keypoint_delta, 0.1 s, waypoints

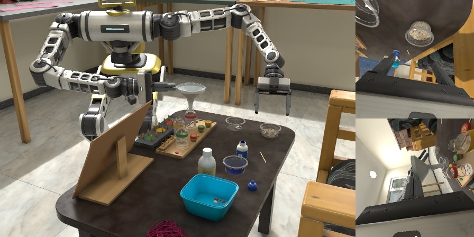R -22 406 1232, 100 -1 -4, 1 100 0, 0. L 331 489 1205, -14 70 -70, 98 0 -21, 96. Base. Camera 586, 0 39 92, 100 1 0

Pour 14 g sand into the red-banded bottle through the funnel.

R502489530499504501499495501 L500500499498501500499502502 B500500500
